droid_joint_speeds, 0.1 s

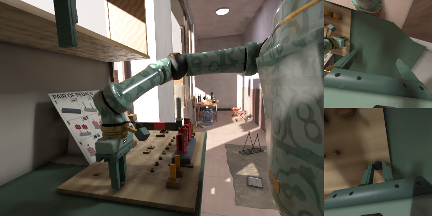R joints 101 4 -111 75 120 -82 95, 520 10 836, 0 0 -100, 3 100 0, 25. L joints 136 51 -99 101 163 -131 99, 460 269 1141, 0 0 -100, 0 100 0, 110. Torso joints 269. Base. Camera 299 397 1078, 24 -96 -13, -97 -24 -5

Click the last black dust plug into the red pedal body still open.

[0.33, 0.46, 0.00, 0.79, 0.06, -0.04, 0.28, 1.00, 0.00, -0.01, 0.00, 0.00, 0.00, 0.00, 0.01, 0.00, 0.000, 0.000, 0.000, 0.00]
